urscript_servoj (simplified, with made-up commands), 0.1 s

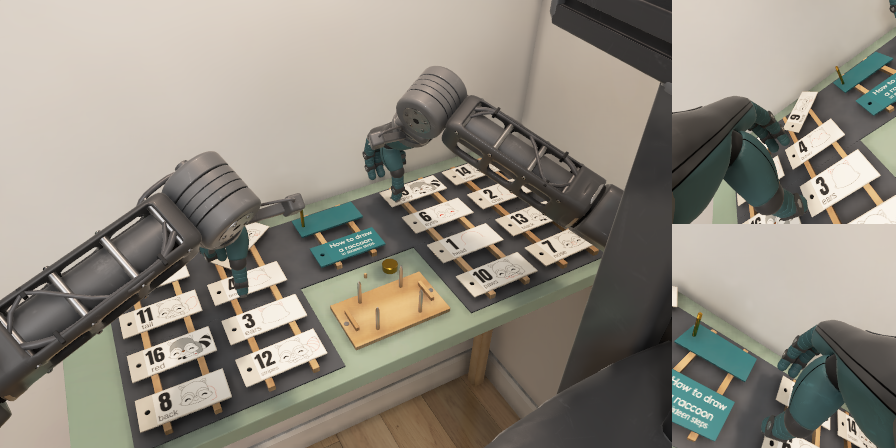R joints 56 14 -42 78 25 -81 32, 693 -92 923, 2 -1 -100, 100 9 2, 56, tips 15 12 124, 24 83 125, 7 83 125, -10 40 66. L joints 72 53 -71 118 48 -84 67, 544 187 955, 1 0 -100, -100 -8 -1, 61, tips 15 -9 124, 24 -85 125, 6 -85 125, -10 -40 66. Torso joints 364. Base. Camera -22 193 1469, 75 -20 -63, -31 -95 -6
right: servoj([0.9766, 0.2508, -0.7381, 1.3588, 0.4340, -1.4190, 0.5528])
right: rq_move(105)
right: set_thumb([0.015, 0.012, 0.124])
right: set_index([0.024, 0.083, 0.125])
right: set_middle([0.007, 0.083, 0.125])
right: set_ring([-0.010, 0.040, 0.066])
left: servoj([1.2534, 0.9232, -1.2412, 2.0647, 0.8307, -1.4594, 1.1679])
left: rq_move(93)
left: set_thumb([0.015, -0.009, 0.124])
left: set_index([0.024, -0.085, 0.125])
left: set_middle([0.006, -0.085, 0.125])
left: set_ring([-0.010, -0.040, 0.066])
set_torso([0.364])
set_base([0.000, 0.000, 0.0000])

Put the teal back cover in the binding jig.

right: servoj([1.0475, 0.1102, -0.7764, 1.1491, 0.3967, -1.3298, 0.5426])
right: rq_move(101)
right: set_thumb([0.015, 0.010, 0.124])
right: set_index([0.024, 0.084, 0.125])
left: servoj([1.1765, 1.0557, -1.2429, 2.0877, 0.8005, -1.3527, 1.1332])
left: rq_move(91)
